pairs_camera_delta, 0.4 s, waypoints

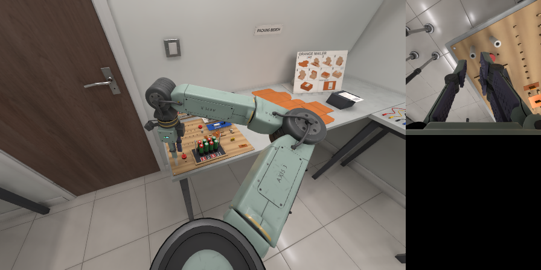R -109 64 539, 1 72 70, 11 -69 71, 22. Base. Head 4 44. Camera 517, 0 -72 -70

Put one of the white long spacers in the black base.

position x=+0 y=+27 z=+25 rotation rx=+0.1 ry=-0.3 rz=+0.0 | base forward=+0 left=+0 turn_left=+0.0 | head pan=-0.1 tilt=+0.0
